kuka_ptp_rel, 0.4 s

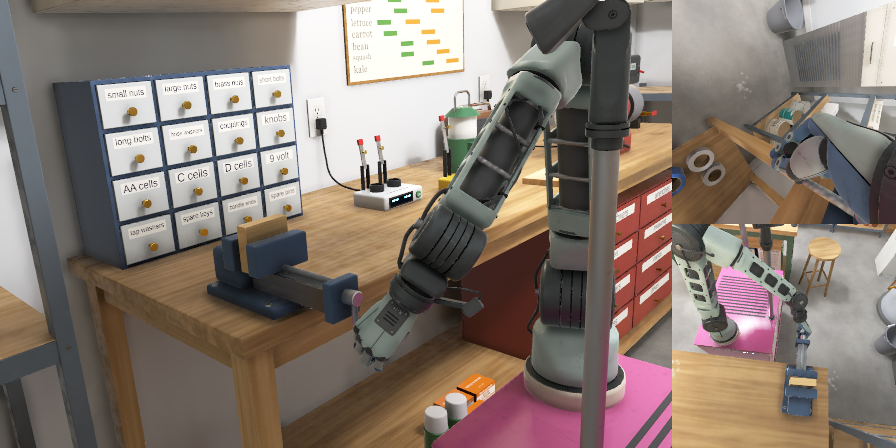R joints -114 7 -23 124 -45 37 17, 345 414 858, 58 -27 -77, 0 94 -34, 0, tips 13 36 103, 21 43 106, 4 40 104, -9 33 53, -18 33 48. Camera -209 1008 1297, 70 -67 -27, -70 -71 -7

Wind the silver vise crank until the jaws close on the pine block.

PTP_REL {A1 0.64, A2 1.48, A3 0.42, A4 -2.03, A5 1.32, A6 0.13, A7 -1.27}
SET_thumb({thumb_x 0.7, thumb_y 9.8, thumb_z -4.9})
SET_index({index_x -2.6, index_y -6.9, index_z -3.5})
SET_middle({middle_x -0.3, middle_y -5.0, middle_z -3.0})
SET_ring({ring_x 0.1, ring_y 0.0, ring_z -2.4})
SET_little({little_x 0.5, little_y 0.7, little_z -2.0})
